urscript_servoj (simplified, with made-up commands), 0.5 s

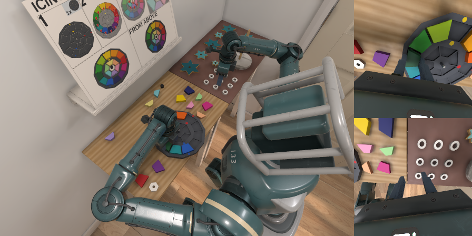R joints 95 75 -73 121 -77 107 -148, 354 -321 97, 1 1 -100, 28 -96 0, 43. L joints 90 30 -80 116 94 -98 85, 368 72 40, 1 -1 -100, -2 -100 1, 32. Torso joints 240. Base. Camera 123 359 819, 31 -45 -84, -80 -59 2
right: servoj([1.6520, 1.3026, -1.2698, 2.1142, -1.3500, 1.8710, -2.5790])
right: rq_move(155)
left: servoj([1.5787, 0.5270, -1.4018, 2.0267, 1.6460, -1.7165, 1.4810])
left: rq_move(180)
set_torso([0.240])
set_base([0.000, 0.000, 0.0000])

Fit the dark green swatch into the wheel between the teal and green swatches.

left: servoj([1.5633, 0.5305, -1.4126, 2.0316, 1.6263, -1.7058, 1.4803])
left: rq_move(186)
